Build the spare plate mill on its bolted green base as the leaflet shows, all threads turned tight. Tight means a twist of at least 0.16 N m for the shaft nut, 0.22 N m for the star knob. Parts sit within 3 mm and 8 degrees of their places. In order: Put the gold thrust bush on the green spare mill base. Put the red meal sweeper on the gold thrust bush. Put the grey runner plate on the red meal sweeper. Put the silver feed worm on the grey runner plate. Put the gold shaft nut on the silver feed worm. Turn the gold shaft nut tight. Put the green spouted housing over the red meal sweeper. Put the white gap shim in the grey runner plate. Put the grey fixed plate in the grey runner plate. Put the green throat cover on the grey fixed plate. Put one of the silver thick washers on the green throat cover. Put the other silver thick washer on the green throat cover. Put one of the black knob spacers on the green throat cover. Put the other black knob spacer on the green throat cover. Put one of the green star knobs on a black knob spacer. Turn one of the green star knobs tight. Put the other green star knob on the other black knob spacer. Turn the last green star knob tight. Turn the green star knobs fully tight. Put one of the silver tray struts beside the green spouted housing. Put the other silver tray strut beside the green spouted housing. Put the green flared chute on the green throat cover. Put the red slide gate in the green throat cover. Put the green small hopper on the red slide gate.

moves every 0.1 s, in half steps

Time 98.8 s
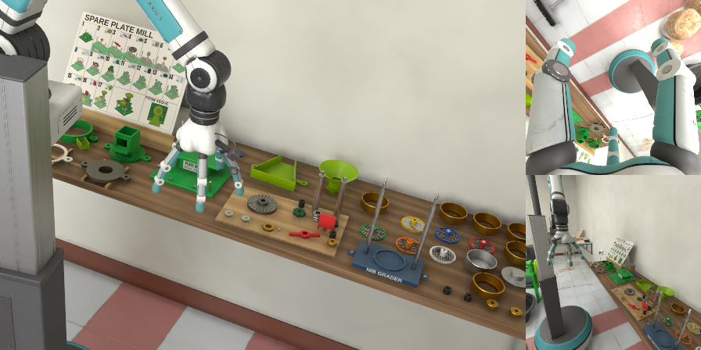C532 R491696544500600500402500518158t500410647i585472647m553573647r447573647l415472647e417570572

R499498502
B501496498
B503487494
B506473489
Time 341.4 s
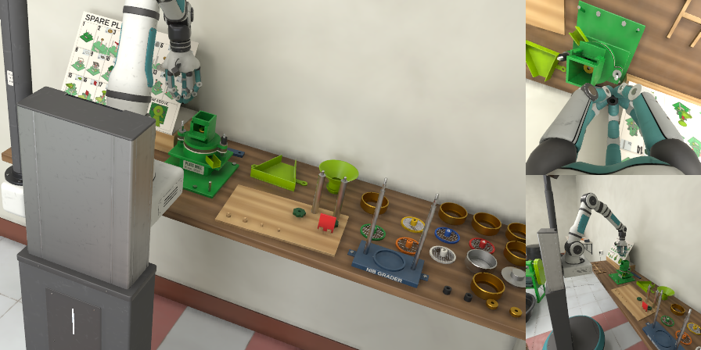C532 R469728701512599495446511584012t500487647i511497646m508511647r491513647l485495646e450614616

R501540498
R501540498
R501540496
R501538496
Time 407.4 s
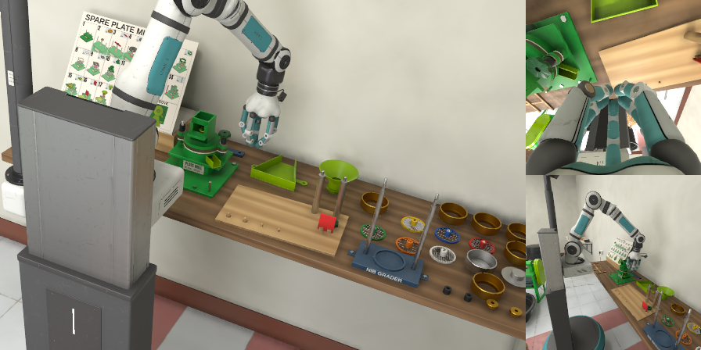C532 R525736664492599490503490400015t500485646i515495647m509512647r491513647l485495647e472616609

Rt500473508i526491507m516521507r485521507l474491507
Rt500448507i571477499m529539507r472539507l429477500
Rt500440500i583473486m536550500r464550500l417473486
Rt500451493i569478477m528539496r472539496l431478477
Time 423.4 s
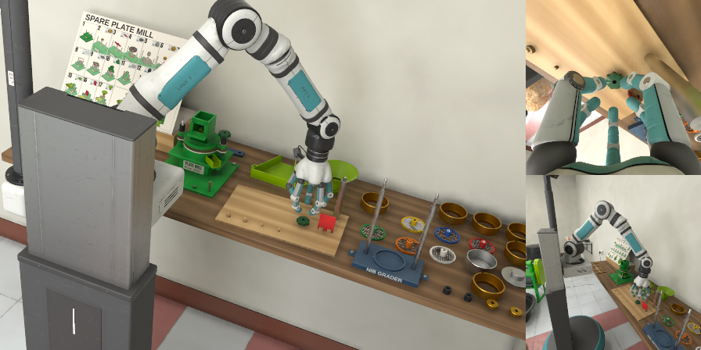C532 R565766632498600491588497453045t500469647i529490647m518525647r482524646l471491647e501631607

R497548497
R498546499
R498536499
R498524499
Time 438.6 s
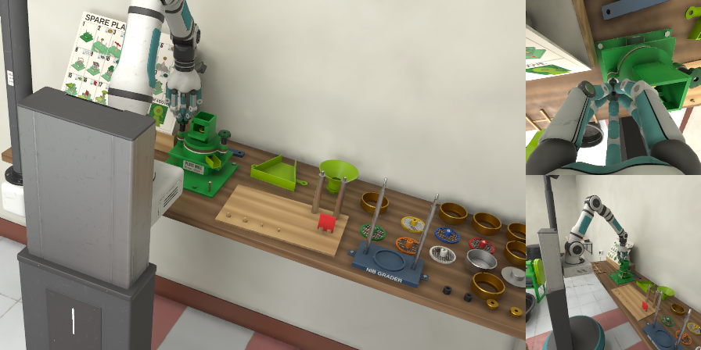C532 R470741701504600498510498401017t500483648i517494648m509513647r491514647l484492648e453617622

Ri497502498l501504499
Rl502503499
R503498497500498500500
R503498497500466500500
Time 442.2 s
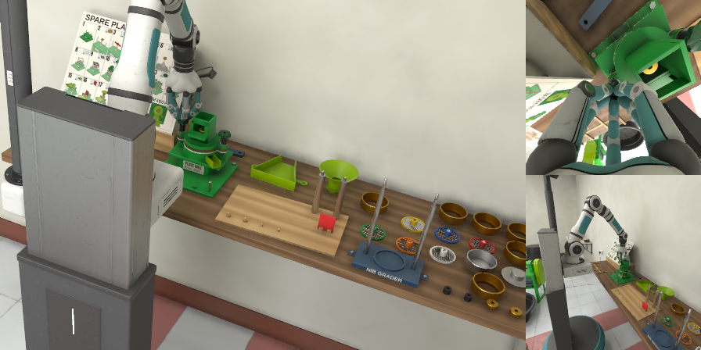C532 R470741701504600499463501407014t500484647i514495647m509512646r493512646l487495646e453617622

R504520495500526500500
R504520495501558498500t500501500r498500501l498501501
R504520495503590497500
R504520495503606497500m500500501r497500501l497501501
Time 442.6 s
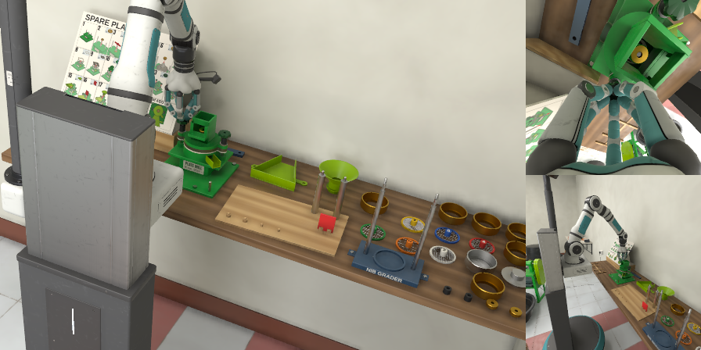C532 R470741702504600500425503434013t500484647i514495647m509512646r493512646l487495646e453617622

R502520494503610500500l497501502
R502520494503612500500r497500502
R502520494501612498500i501501500r497501502l497501502
R501520496503612497500t500502499m501502502r496501502l497501502
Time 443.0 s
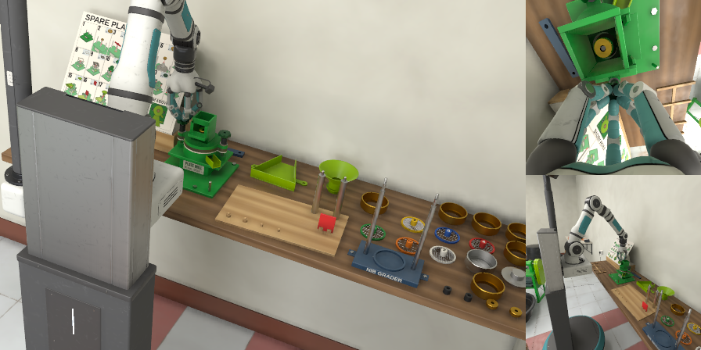C532 R470741702504600499400504508013t500483648i514495646m508511646r493511646l487495646e453617622

R501520496503612497500
R501520496504610498500t500503498i501501501l496502502
R501520496503610500500t500504498r496503503
R500520494503612500500
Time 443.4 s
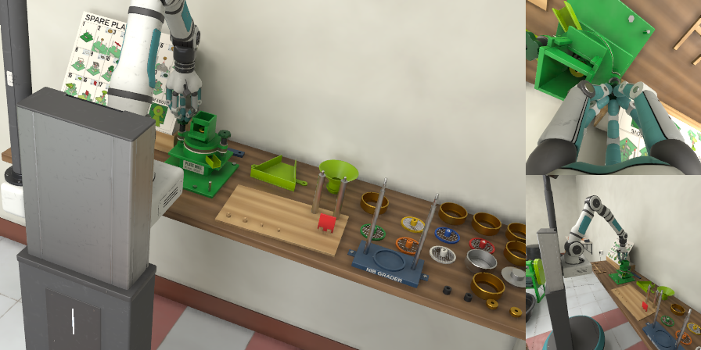C532 R470742701504600499436503577013t500483647i513495646m508511646r492511646l486495647e453617622

R500520497503612500500i502501502m502504503r496503503
R500520497504612498500t500505498i503501502m503504503
R498520499504612498500
R498520499503612500500t500505497i504501502m504504503r496504502l497502501
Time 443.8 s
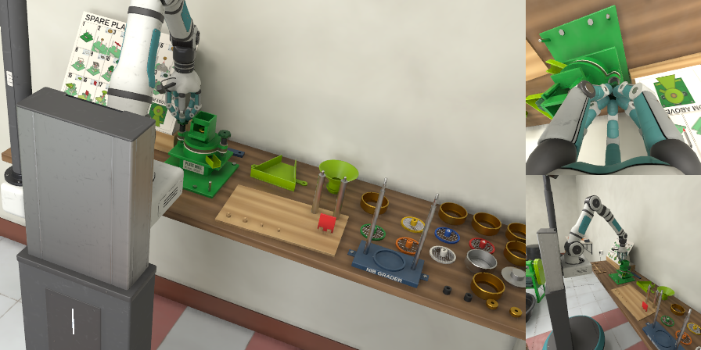C532 R470742701505600499510500599013t500483647i512496646m506511646r491511647l486496647e453617622

R498520499503612500500t500506497i505500502m505505503
R498520499504612498500
R500520500504610498500t500506497i506500502m506505503
R500520500506610500500i507499503m507504503r498504502
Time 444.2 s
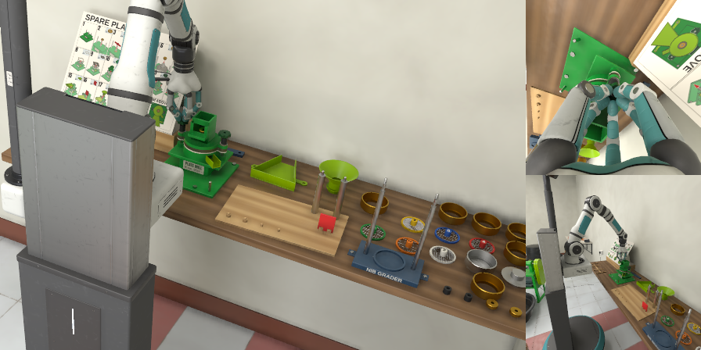C532 R470742701505600498578497562014t500485647i512497645m506512646r490512647l486497646e453617622

R502520501506612500500l497499501
R502520501506612500500i507498504m508504504l497498502
R502520501506612500500l497497502
R503520500506612500500i508497504
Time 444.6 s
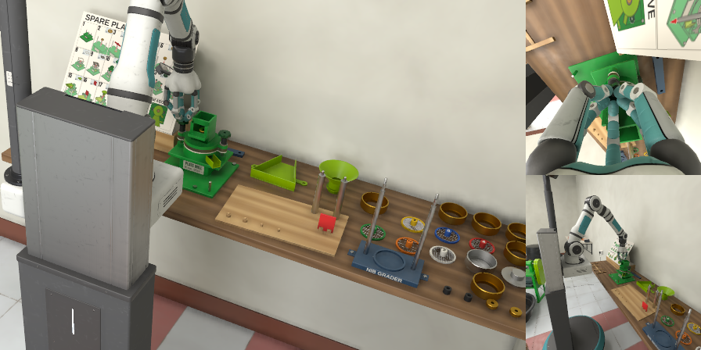C532 R470742701505600498599495487014t500485646i512498646m507513646r491513647l486498646e453617623

R503520500506610500500i508496504m508503504l497496503
R503520500504610498500m508503503l497495503
R503520500504612498500i508496504
R503520500505612497500i508496504r497502503l497494503
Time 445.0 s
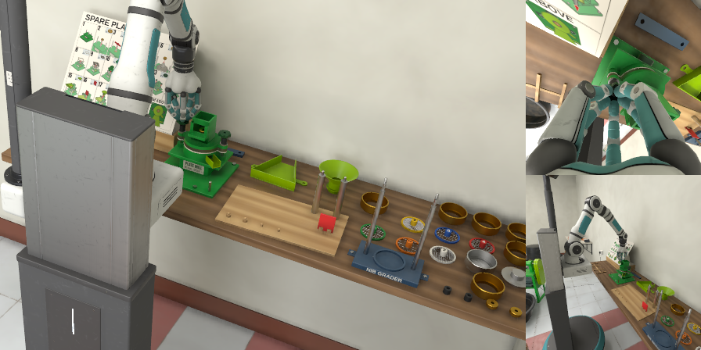C532 R470742701505600498560496420015t500485647i514497646m509512647r492513646l486498646e453618623

R504520498507612498500i508495504m507503503l496493503
R504520498506594500500
R504518498503554500500r496502503l496493504
R504514498t500506497m504504502l495493503
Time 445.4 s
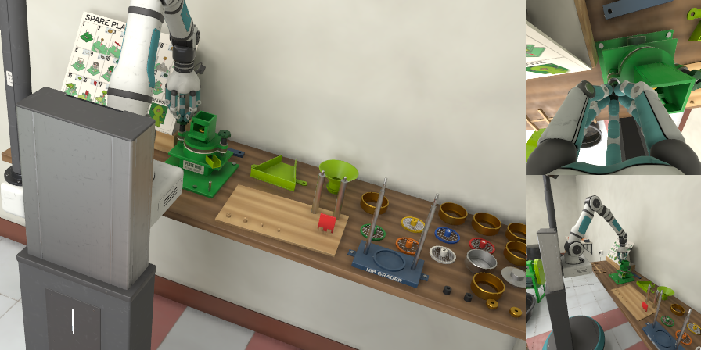C532 R470742701504600498511498401015t500485647i516495647m511512647r492512647l487496646e453618623

R504504498l495494503
R504496498t500502499m502503502r495503503l495494503
R501496498t500497502i504498502r496503502
Rt500496502i498501499m496498499
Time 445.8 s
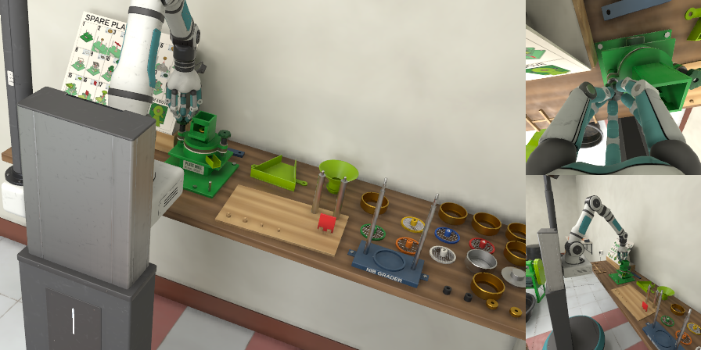C532 R470741701505600498511498401018t500488645i520492650m514515649r489513649l484492648e453617622

Ri495503498m495497498l498499501
Ri494503497r500501499
R503500497500486500500m498498498r501500499l500502499
R503498497497446500500m499499499l502504498
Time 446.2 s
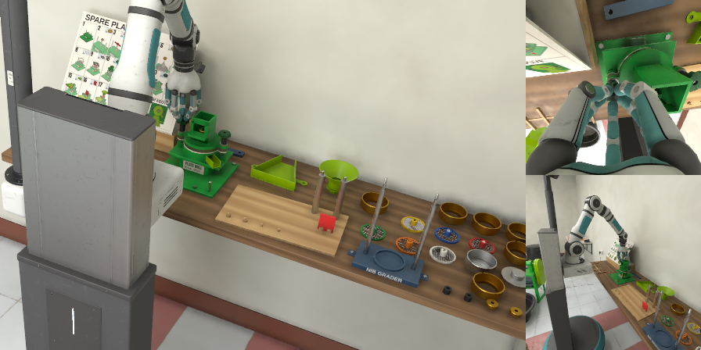C532 R470741701505600498520497402016t500485646i515495647m509512647r489514648l483492648e453617622

R503498497496410502500r502499499l503504498
R500498497496396502500r502498499
R500498497496394502500
R501498498496394502500
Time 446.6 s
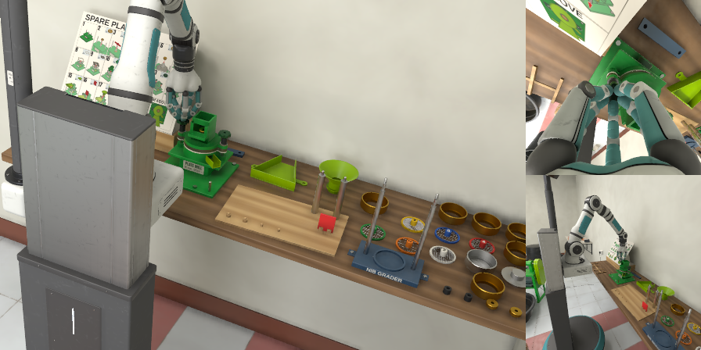C532 R470741701505600499581495442014t500485646i515495647m509512647r491512647l485495647e453617622

R503500497495394503500
R503500497493394502500
R501498498494394500500
R500498497496394502500
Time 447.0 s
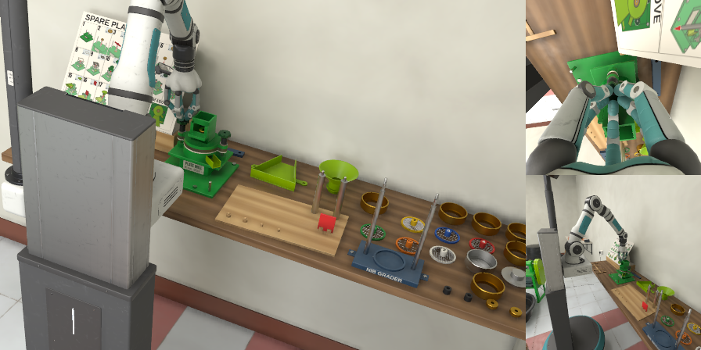C532 R470741701505600498599495516014t500485646i515495647m509512647r491512647l485495647e453617622

R500498497496394502500
R503498497495394503500
R501498498495394503500
R501500498496396502500
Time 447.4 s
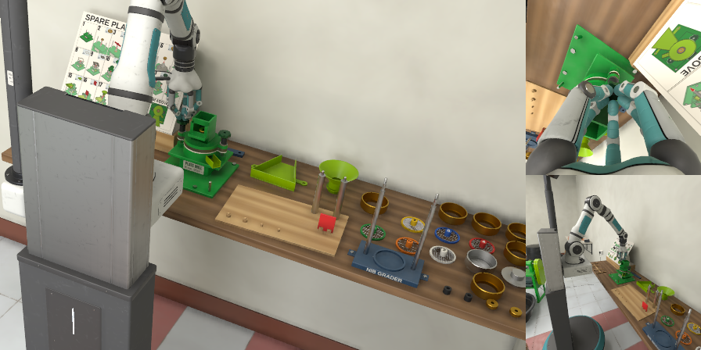C532 R470741701505600498559499581014t500485646i515495647m509512647r491512647l485495647e453617622

R500498497496396502500
R501498496494394500500
R503498497494394500500
R501498498495394503500
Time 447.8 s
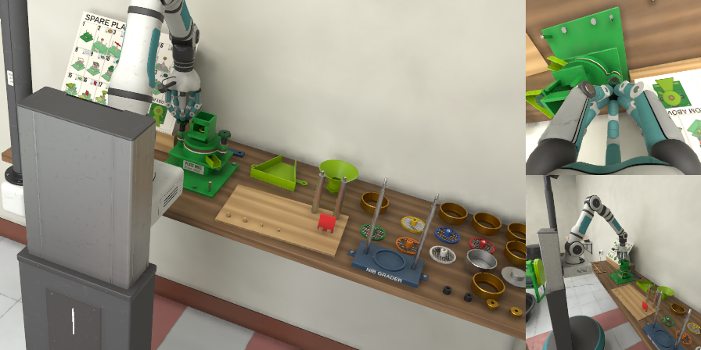C532 R470741701505600498486502599014t500485646i515495647m509512647r491512647l485495647e453617622

R501498498495394503500
R503498497496394502500
R501498496496394502500
R500498497496394502500
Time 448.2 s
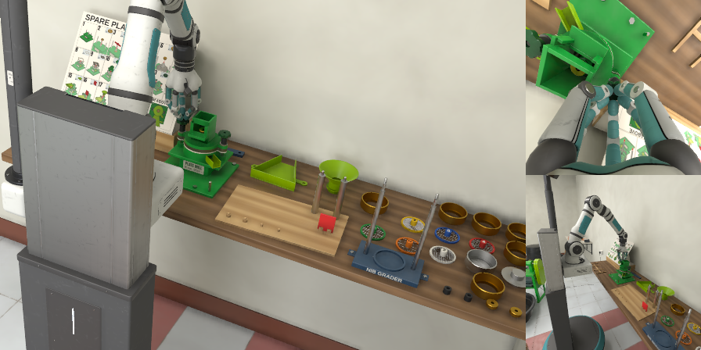C532 R470741701505600498420505560014t500485646i515495647m509512647r491512647l485495647e453617622

R500500497494394500500
R501500498494394500500
R501498498496394502500
R503498497495394503500
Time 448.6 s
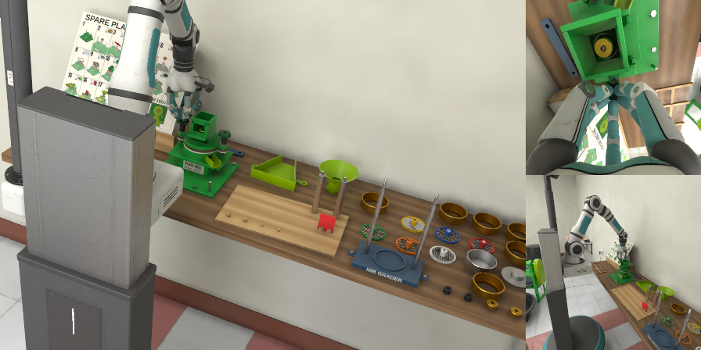C532 R470741701505600498401505487014t500485646i515495647m509512647r491512647l485495647e453617622

R501498496495394503500
R500498497496394502500
R501498498496394502500
R501498498496396502500
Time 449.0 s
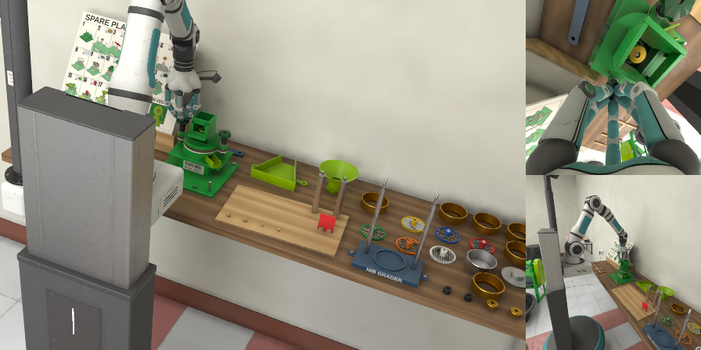C532 R470741701505600498439501421014t500485646i515495647m509512647r491512647l485495647e453617622

R503504497496414502500
R501514496499454502500
R501520496500492500500
R503520497501516498500
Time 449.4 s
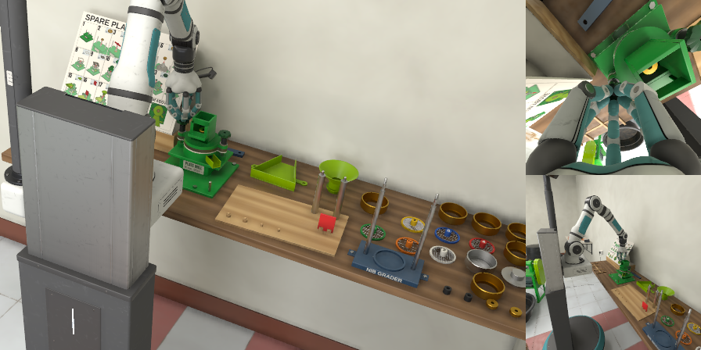C532 R470742701505600499463501407013t500486646i514495647m509512647r492512646l487495646e453617622

R503520497501540498500
R503522497501576498500l498501501
R503520497504600498500m499501500
R504520495504610498500t500499501
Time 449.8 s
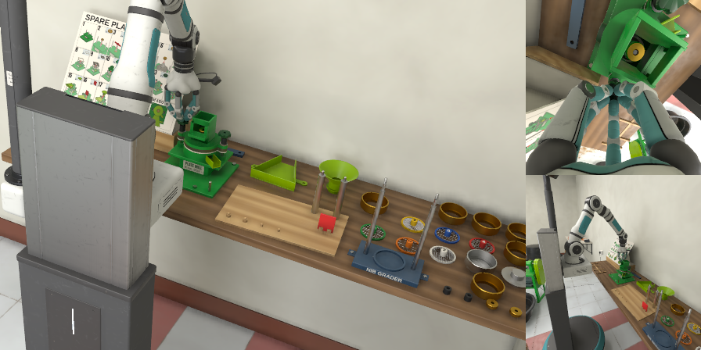C532 R470742701505600499419503441013t500485646i514495647m510511646r492511646l487495646e453617623

R504520495504612498500m498502501r498501502l497501502
R504520495503612497500
R501520496503612497500r497502502
R501520496504612498500m498503501l497501502
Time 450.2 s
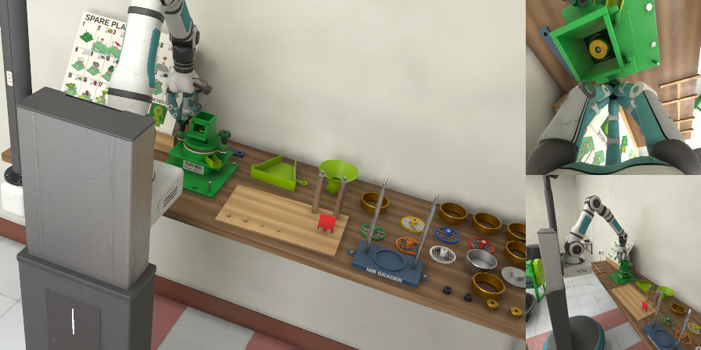C532 R470742701505600499402505517012t500485647i514495646m509510646r493511646l487495646e453618623

R501520496504612498500
R501520496504610498500i501501501m499504502l497502502
R501520496504610498500m499504502r496503503l496502502
R501520496504612498500t500499500i501502501m499505502
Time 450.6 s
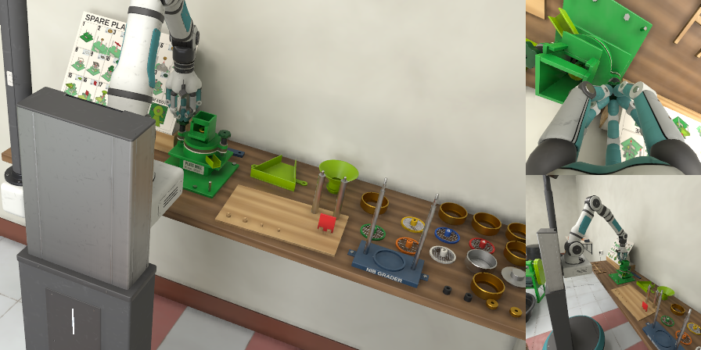C532 R470742701505600499443504582012t500485647i513495646m508511646r492511646l486495647e453617622

R500522497504612498500i502502501
R500522497503612500500r497503502l497501501
R501522498503612500500i503502502m501505503
R501522498504612498500i504502502m501505503r497504503
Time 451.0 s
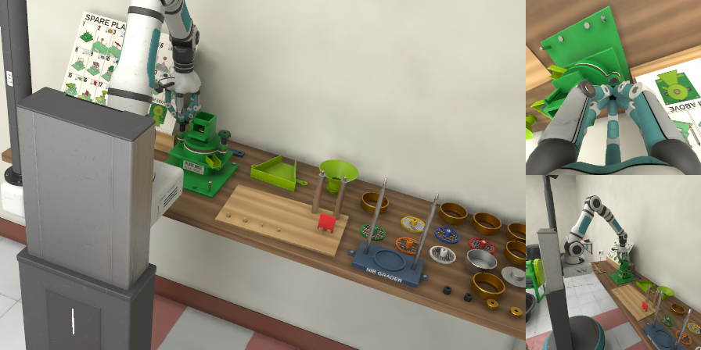C532 R470742701505600498520501598012t500485646i512495646m507511646r491511646l486496647e453618623

R501522498506610500500m502506503r497504502
R501522498506610500500i505501502
R501522498504612498500i506501502m503506503r498504502
R501522498504612498500m504506503
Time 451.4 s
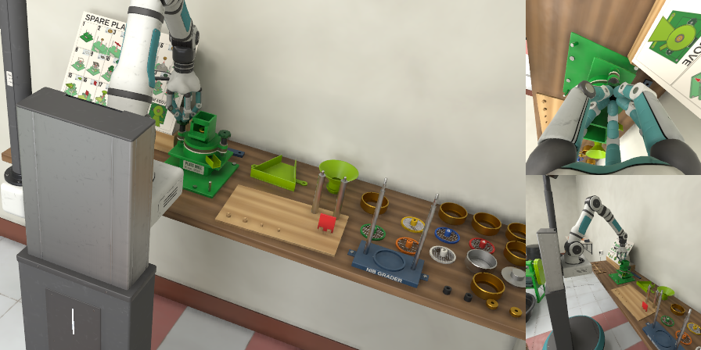C532 R470742701505600498584497555012t500486645i512497646m506512646r490512647l485497646e453618623

R501520498505612497500t500497502i506500503l498499501
R501520498507612498500i506499503m505505503
R503522500507612498500
R503522500506612500500t500496503i507498504m505504503r498503502l498497502
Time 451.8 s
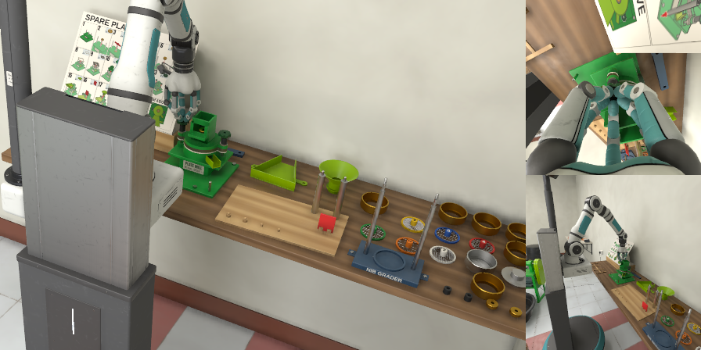C532 R470742701505600499597494478013t500487645i513497646m508513647r491513647l485498646e453618623

R501522498504610498500t500495503
R503522497505610497500i507497503l498496502
R503522497505612497500t500494503m504503502r498502501
R503522497507612498500l498495502
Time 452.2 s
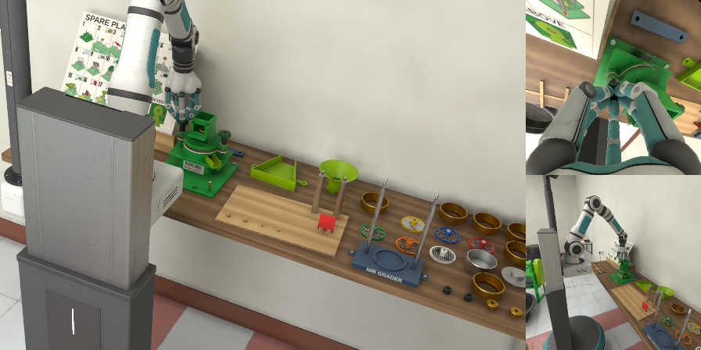C532 R470742701505600498552496415014t500487646i515496647m510513647r492513647l486498646e453618623

R501522498504608498500t500494503i506497503
R501520498503576500500t500493503m503503501l497494502
R501518498501534498500r497501502
R501510498t500493503i504498502m502503501
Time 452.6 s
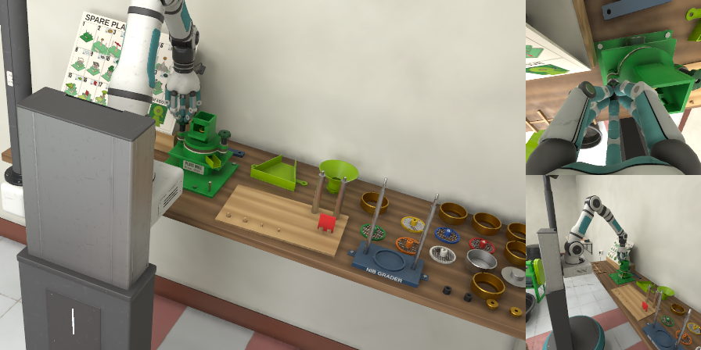C532 R470742701505600498512498401015t500486646i515495647m511514647r492513646l486496646e453618623

R501498498t500493503m501502501l497494502
R503496500t500493503m500501501r496502502l497495503
Rt500496502i500499500m498498499r498501501
Rt500503499i497501499l499500501
